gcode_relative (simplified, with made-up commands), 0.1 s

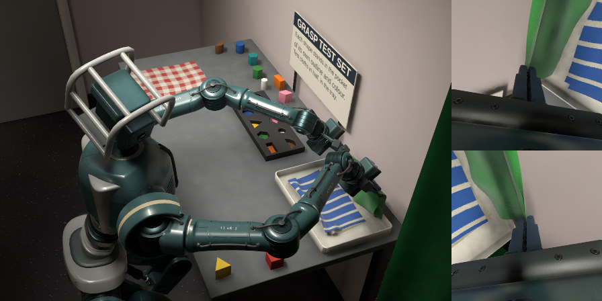R 723 -196 136, 70 -1 -71, 71 -1 70, 3. L 719 2 134, 71 0 -71, -71 -1 -71, 3. Base. Camera -75 -1080 1247, 26 71 -66, 94 -34 0

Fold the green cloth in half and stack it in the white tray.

T1 G91 G1 X-5.6 Y-0.5 Z-3.7 A0.1 B0.3 C0.0 S5.0
T2 G91 G1 X-5.9 Y-0.2 Z-3.6 A-0.2 B1.1 C0.0 S5.4
